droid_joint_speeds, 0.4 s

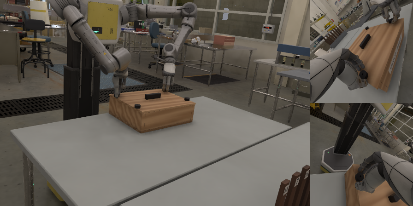R joints 86 46 -123 78 -26 62 49, 544 -164 124, -2 2 -100, -78 63 3, 35, tips 14 25 134, 26 76 135, 7 76 135, -11 43 71. L joints 87 60 -130 115 -7 -24 110, 562 160 127, 1 -3 -100, -78 62 -3, 35, tips 14 -25 134, 26 -76 135, 7 -76 135, -11 -44 72. Torso joints 796. Base. Camera 1680 -980 529, -69 66 -30, 67 74 10

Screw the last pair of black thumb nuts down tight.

[0.19, -0.51, -0.09, -0.29, -0.74, 0.71, -1.21, 0.66, 0.000, 0.000, 0.000, 0.000, 0.000, 0.000, 0.000, 0.000, 0.000, 0.000, 0.000, 0.000, -0.26, -0.37, 0.53, 0.39, 1.24, -1.96, 0.88, 0.66, 0.000, 0.000, 0.000, 0.000, 0.000, 0.000, 0.000, 0.000, 0.000, 0.000, 0.000, 0.000, 0.005, 0.000, 0.000, 0.000]
